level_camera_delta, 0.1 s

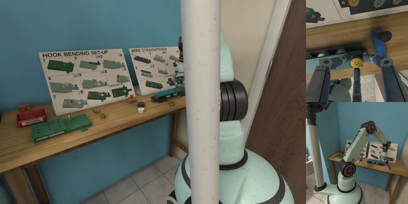R 188 307 956, 1 100 2, 100 -1 -4, 37, tips 0 -26 147, 23 13 146, -23 13 147. Base. Camera 364, 1 41 91, 100 -2 0

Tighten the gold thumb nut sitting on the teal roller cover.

R500500500500445500501t500500500i500500500m500500500 B500500500
